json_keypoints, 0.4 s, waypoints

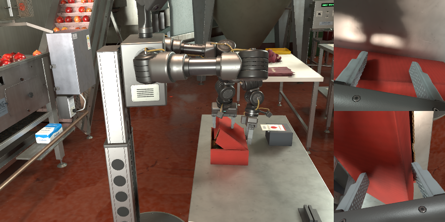R 390 -72 146, 4 34 -94, -99 15 1, 71. L 514 -52 57, -13 -16 -98, -13 -98 17, 70. Base. Camera 148 -1401 705, -1 94 -34, 100 0 -4
{"right": {"points": [384.6, -113.0, 259.0, 435.0, -78.9, 145.9, 344.5, -65.6, 146.6]}, "left": {"points": [529.8, -33.4, 174.4, 508.7, -96.2, 64.7, 520.0, -8.0, 49.2]}, "base": [0.0, 0.0, 0.000]}

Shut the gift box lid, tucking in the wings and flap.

{"right": {"points": [343.7, -106.8, 221.6, 419.0, -77.4, 122.2, 332.3, -63.9, 101.4]}, "left": {"points": [530.8, -33.4, 173.8, 509.4, -96.2, 64.1, 520.7, -8.0, 48.5]}}
